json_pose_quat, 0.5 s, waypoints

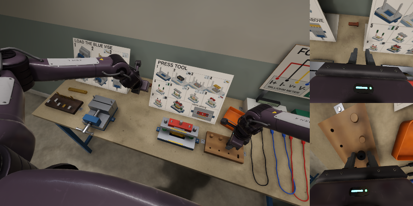R 521 -253 888, 0 0 -100, 96 -26 0, 37. L 616 260 1042, 54 0 -84, 0 -100 0, 23. Base. Camera 129 24 1617, 57 19 -80, 32 -95 0
{"right": {"position": [0.521, -0.253, 0.888], "rotation": [0.000, -0.795, -0.607, 0.000], "gripper": 0.037}, "left": {"position": [0.616, 0.260, 1.042], "rotation": [0.001, -0.959, 0.001, -0.284], "gripper": 0.023}, "base": [0.000, 0.000, 0.000]}

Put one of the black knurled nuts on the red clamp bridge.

{"right": {"position": [0.522, -0.253, 0.888], "rotation": [-0.003, -0.795, -0.607, 0.002], "gripper": 0.000}}
